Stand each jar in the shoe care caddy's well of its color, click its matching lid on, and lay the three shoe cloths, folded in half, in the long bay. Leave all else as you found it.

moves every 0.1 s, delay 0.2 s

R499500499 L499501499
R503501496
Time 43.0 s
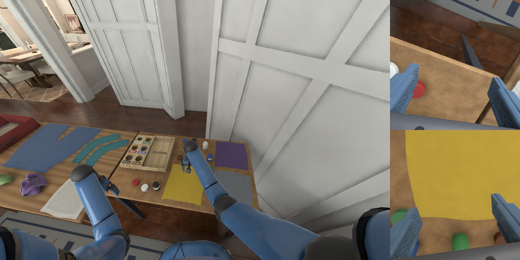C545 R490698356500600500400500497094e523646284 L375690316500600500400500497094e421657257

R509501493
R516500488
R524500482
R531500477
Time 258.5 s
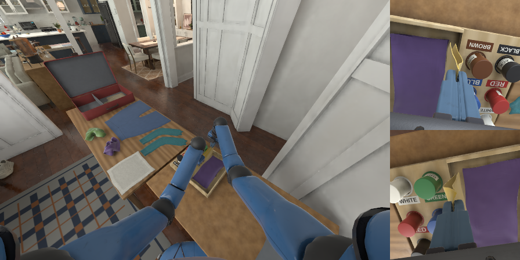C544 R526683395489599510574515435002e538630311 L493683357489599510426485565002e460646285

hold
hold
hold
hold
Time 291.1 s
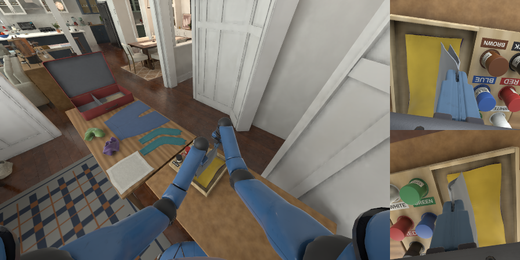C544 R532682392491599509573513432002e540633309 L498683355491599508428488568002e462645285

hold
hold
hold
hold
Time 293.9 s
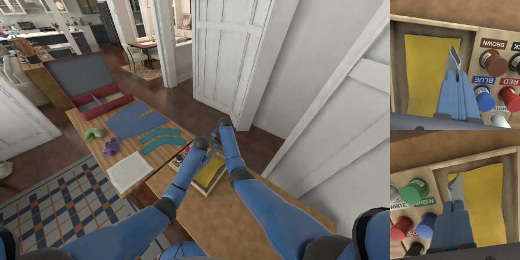C544 R532683392491599509573513432002e540633309 L498683355491599508428488568002e462645285

R486509510500498500500 L489509507500498500500
R485511510500498500500 L488511507500498500500
R489513508500498500500 L490513505500498500500
R494515504 L495514501
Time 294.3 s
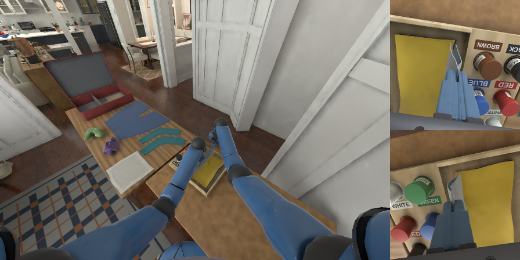C544 R527686395491599508574513434002e538630312 L494686358491599508426488567002e460646285

R501515498 L503515496
R508515493 L509515492
R512515492501500501500 L511515490502500501500
R511516492502500502500 L511515491502500502500
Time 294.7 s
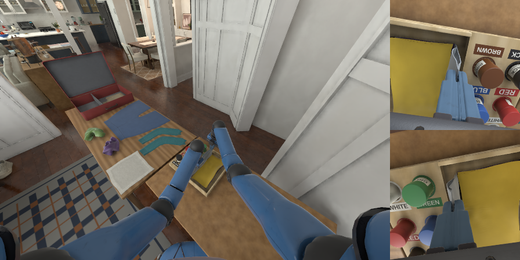C544 R526691395491599508575512435002e537628313 L493691357491599508425488566002e459646284

R510517492502500502500 L511516491502500502500
R510517492502499502500 L510516491502500502500
R510516492502499503500 L510516491502500503500
R511516492502500503500 L510516491502500503500
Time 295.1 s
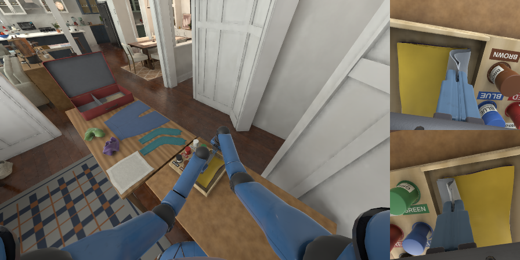C544 R531698391488599511574516435002e540635307 L498698352488599511426484565002e460648281

R510516492502500502500 L510516491502500502500
R510517492502500502500 L510515491502500502500
R510516492503500502500 L510516491502500502500
R511516492503500503500 L510516491502500502500
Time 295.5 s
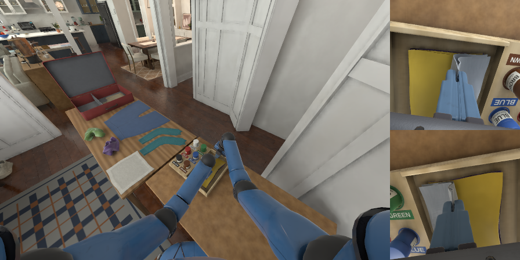C544 R536704386484598514574522436002e543641300 L503704348484598514427479565002e462649277

R510516492502500503500 L509515492502500502500
R509515493502500502500 L509514493502499503500
R508513494502500501500 L508512493502500502500
R506511495501500501500 L506510494502500501500
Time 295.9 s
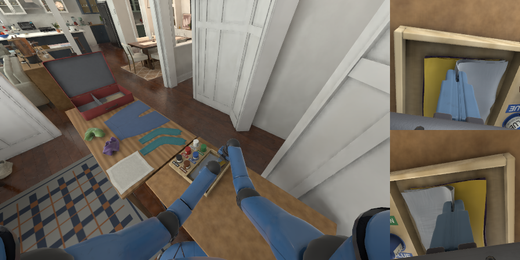C544 R541710382480596518573527437002e547645294 L508711344480597517428474564002e465649275

R504508497501500501500 L504508496501500501500
R503506498501500501500 L502506498
L501504499
R500503501
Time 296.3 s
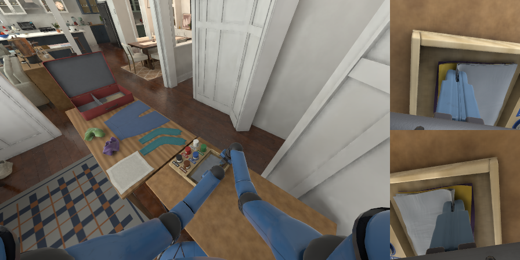C544 R544714380478595520572530437002e548647291 L511714342478596520428471563002e467649273

hold
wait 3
R499502502 L498502501
R498503503 L498502502
R498503503 L498502502
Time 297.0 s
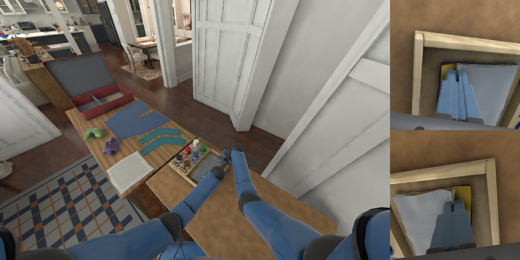C544 R544714379478595520572530437002e548648290 L511714341478596519428471563002e467649273

hold
hold
R502502499 L502502499500499501500
R504503497499499500520 L504503496500499501520
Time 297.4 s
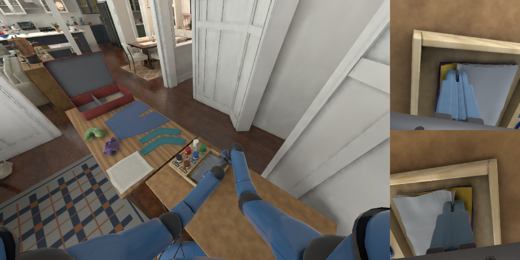C544 R544715380478595520572530437002e548647291 L511715342478596519428471563002e467649274

R503502498 L503501497
R501500500500500500500
L499500501
R499501501
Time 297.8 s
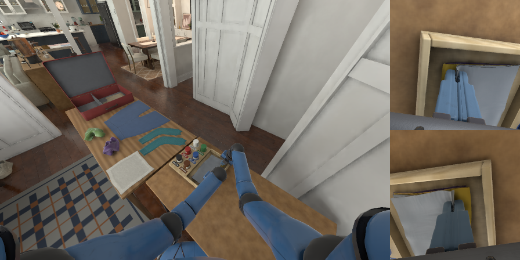C544 R545715379477596519572530438002e549648290 L513715340477595519428470563004e468649273

R500498501 L499498500
R501495500 L501494499
R502492498498500498500 L502491498498500498500
R503488498497500496500 L502488498497500496500
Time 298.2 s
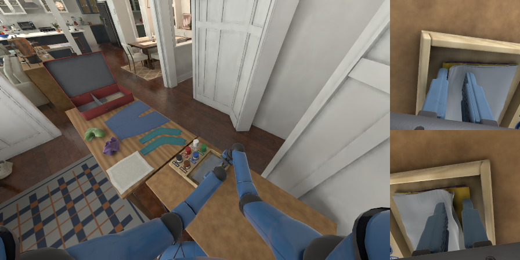C544 R546714378477595519572530438022e549648290 L513714340477595519428470563022e468649273

R502485499495500494500 L502486498495500494500
R501484499493500492500 L501484499493500492500
R500485500492500491500 L500484500492500491500
R499488501491500490500 L499487501491500490500
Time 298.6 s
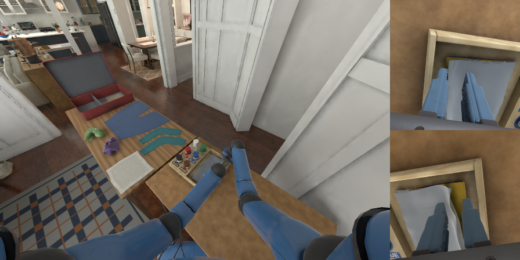C544 R547707377484598514574521436022e548648290 L514707339484598514426479564022e467649273

R499491502492500491500 L499491501492500491500
R499493502494500493500 L500493502494500493500
R499497501496500496500 L499497501496500496500
R499500501
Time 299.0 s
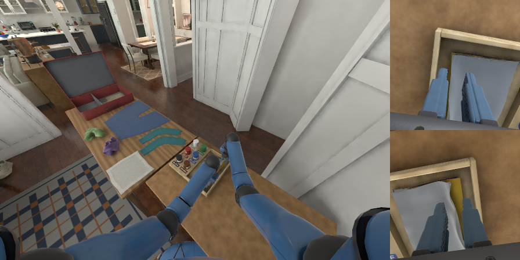C544 R547702377497600502575503435022e546644297 L514702338498600502425497566022e464649275

hold
hold
R495504500500500500478 L493501498500500500540
R489507499 L486500494500500500540
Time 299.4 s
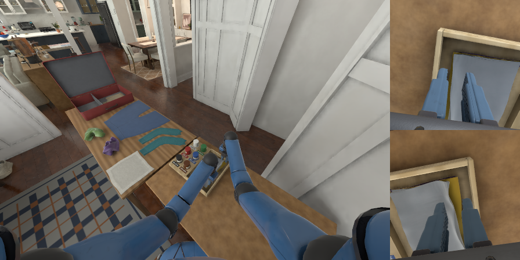C544 R547701377500600500576500434022e545642299 L514701339500600500425500566022e464649277

R483509498 L477499489500500500540
R480510496 L471498486500500500540
R479511496 L468497484500500500540
R480513497 L467497484500500500540
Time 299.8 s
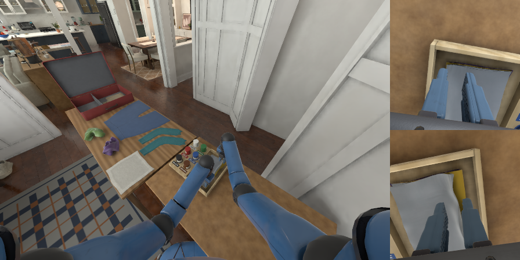C544 R542703376500600500576500435016e543643298 L507700335500600500425500566026e460652273

R484516497 L467498483500500500540
R490520498 L467498483499500500532
R495519500 L467498484
R499515500 L467498484
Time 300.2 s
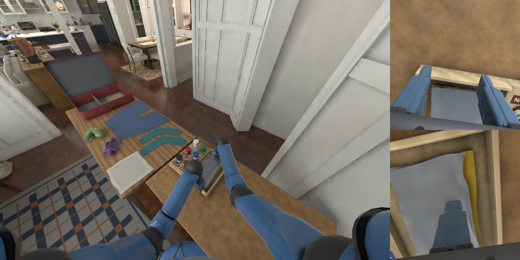C544 R536708374500600500576500435000e540644296 L495698328500600501425500566062e451657263

R501509500 L468498484
R503505498 L470498485
R504504497 L476498489500500501500
R504504497 L483499492
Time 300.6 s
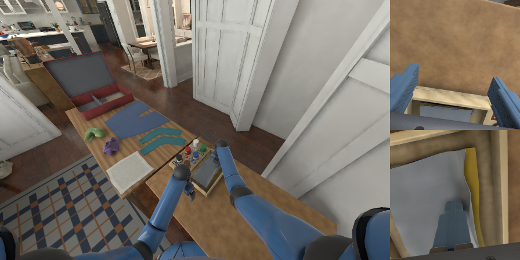C544 R535714373500600500576500435000e540644296 L479696320500600500425500566094e443659253

R504503498 L491501496
R504503498
R504504497 L499502502
R504504497
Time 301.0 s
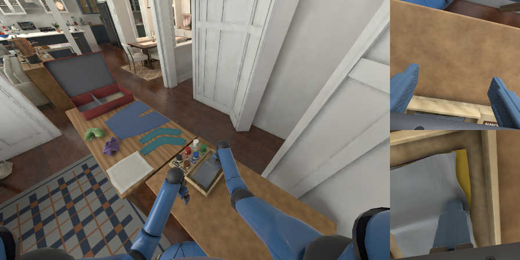C544 R537714371500600500576500434000e541646294 L473695316500600500425500566094e440660248

R504504497
R502503499
R501502500
hold
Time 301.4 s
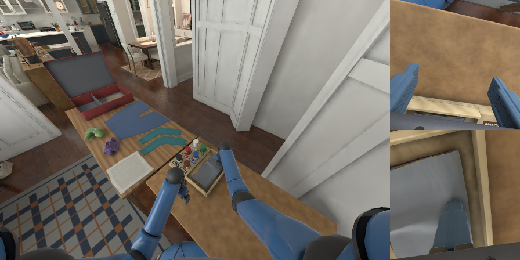C544 R539715369500600500576500435000e542647292 L473695317499600500425500566094e440660248

R499498501
R499494502
R499489501
R499483501
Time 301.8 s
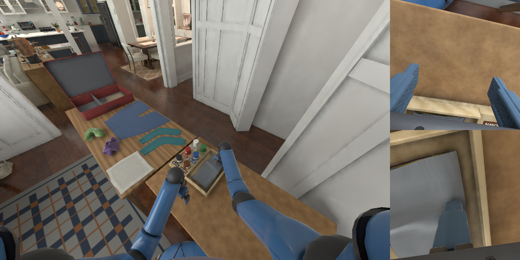C544 R540715369500600500576500434000e542647291 L473695317499600500425500566094e440660248

R500480500
R500479500
R500483501
R499489501
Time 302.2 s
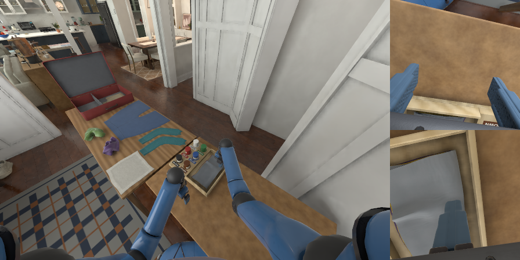C544 R540706369500600500576501434000e542648291 L474695317499600500425500566094e440660248

R499496501
hold
hold
R503498496500502499500
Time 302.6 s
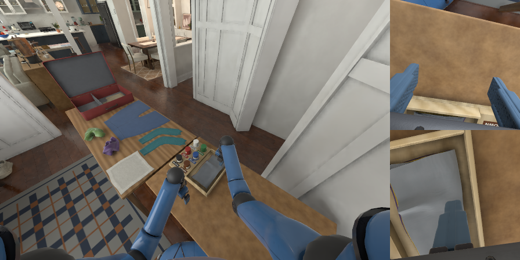C544 R540701369500600500576501434000e542648291 L473695317499600500425500566094e440660248

R509494488500505499540
R515493478500507500540
R519492470500509500540
R521494463500511500540
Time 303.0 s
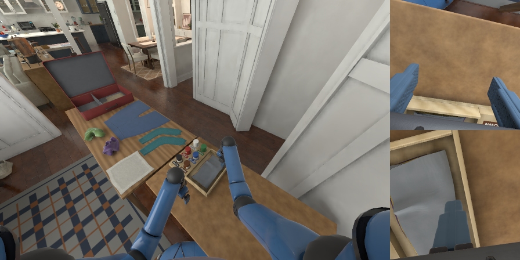C544 R543699365500600500572500431000e543649288 L474695316500600500425500566094e440660248

R520498460499512500540
R520500458499512500540
R519501458499512500540
R519502457499512500540
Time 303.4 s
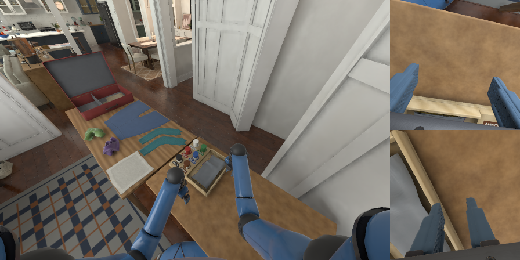C544 R551697350500600501561501421032e545656274 L473695317500600500425500566094e440660248

R519502457499512499533
R519501458500512499500
R518501458500511500500
R517501459499511500500
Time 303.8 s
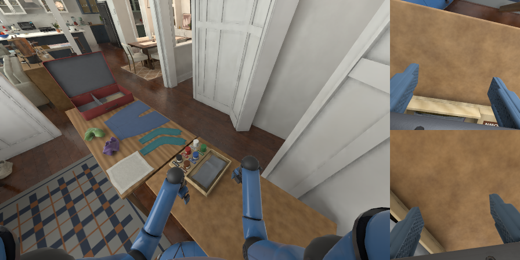C544 R561696328500600501544500410094e546660256 L473695317500600500425500566094e440660248

R516501463499510499500
R512501472499508499500
R508501482499506500500
R503502492
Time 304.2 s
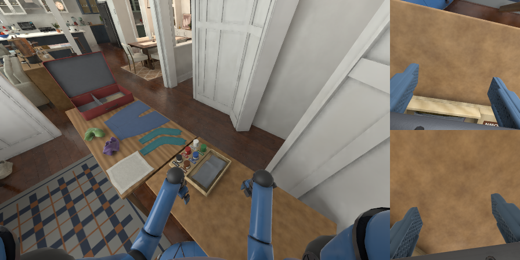C544 R568696313500600501530501405094e544660240 L473695317500600500425500566094e440660248

R500502499
hold
hold
hold
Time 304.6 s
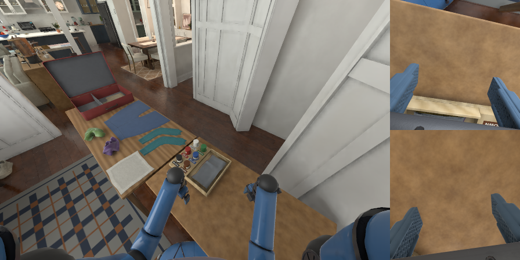C544 R570696307500600500525500403094e542660236 L473695317499600500425500566094e440660248

hold
hold
hold
hold
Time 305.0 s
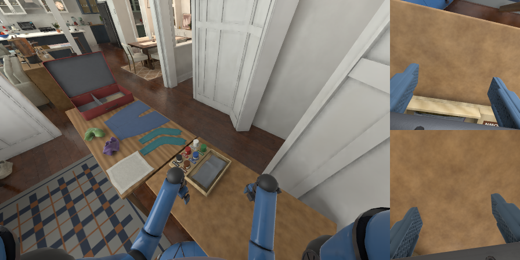C544 R570696307500600500525500403094e542660237 L473695317499600500425500566094e440660248

hold
hold
hold
hold
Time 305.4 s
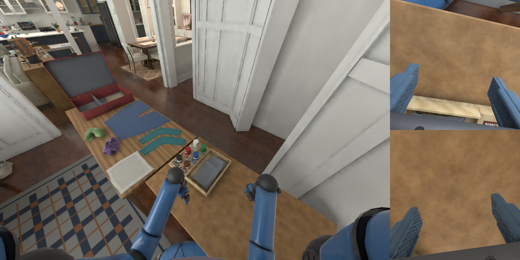C544 R570696307500600500525500403094e542660236 L473695317499600500425500566094e440660248

done
